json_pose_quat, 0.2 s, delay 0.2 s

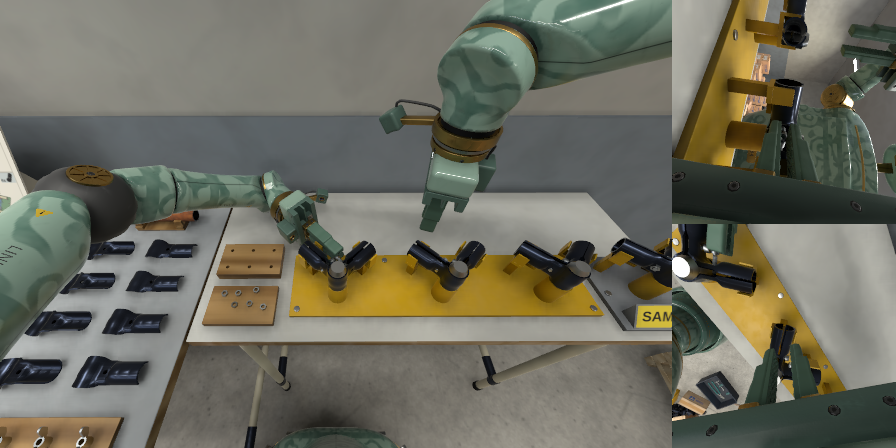R 428 -141 160, -1 0 -100, 94 -33 -1, 16. L 425 2 76, -73 -68 0, -6 6 100, 8. Base. Head 0 50. Camera 172 0 451, 64 0 -77, 0 -100 0
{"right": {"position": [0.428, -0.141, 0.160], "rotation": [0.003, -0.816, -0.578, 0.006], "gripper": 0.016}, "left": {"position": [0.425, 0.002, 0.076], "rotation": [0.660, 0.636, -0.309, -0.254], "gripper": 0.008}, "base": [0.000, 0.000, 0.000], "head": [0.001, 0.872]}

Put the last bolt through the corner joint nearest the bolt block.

{"left": {"position": [0.419, -0.006, 0.076], "gripper": 0.000}}
